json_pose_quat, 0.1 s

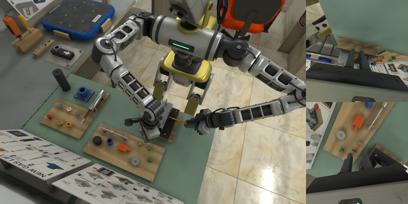R 465 7 875, 12 -12 -99, -65 -76 1, 28. L 293 150 829, 5 -68 -73, 100 8 -1, 14. Base. Camera 766 188 1665, -51 -25 -83, -45 89 1
{"right": {"position": [0.465, 0.007, 0.875], "rotation": [0.034, 0.934, -0.346, 0.079], "gripper": 0.028}, "left": {"position": [0.293, 0.150, 0.829], "rotation": [0.265, 0.631, 0.684, -0.250], "gripper": 0.014}, "base": [0.000, 0.000, 0.000]}

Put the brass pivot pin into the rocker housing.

{"right": {"position": [0.497, 0.043, 0.837], "rotation": [0.031, 0.934, -0.345, 0.082]}, "left": {"position": [0.295, 0.132, 0.829], "rotation": [0.266, 0.632, 0.684, -0.250], "gripper": 0.000}}
